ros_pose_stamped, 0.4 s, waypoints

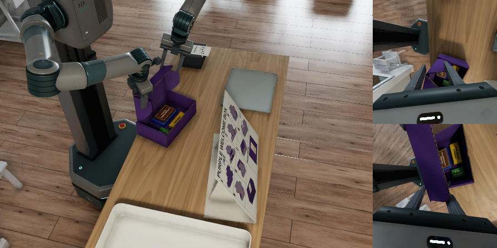R 472 -169 201, -25 13 -96, 86 -41 -29, 60. L 473 47 201, -26 -13 -96, 87 39 -29, 60. Base. Camera 1326 -1055 1345, -39 55 -73, 84 54 -4
right_pose: {position: {x: 0.4718, y: -0.1694, z: 0.2007}, orientation: {x: -0.838, y: -0.527, z: 0.073, w: 0.125}}
right_gripper: {position: 0.0604}
left_pose: {position: {x: 0.4725, y: 0.0474, z: 0.2009}, orientation: {x: -0.536, y: -0.831, z: 0.124, w: 0.076}}
left_gripper: {position: 0.0600}
base: {forward: 0.0000, left: 0.0000, turn_left: 0.000}

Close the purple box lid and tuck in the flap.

right_pose: {position: {x: 0.5158, y: -0.1659, z: 0.1715}, orientation: {x: -0.837, y: -0.527, z: 0.070, w: 0.129}}
right_gripper: {position: 0.0603}
left_pose: {position: {x: 0.5162, y: 0.0430, z: 0.1721}, orientation: {x: -0.537, y: -0.831, z: 0.129, w: 0.072}}
left_gripper: {position: 0.0599}
base: {forward: 0.0000, left: -0.0002, turn_left: 0.000}
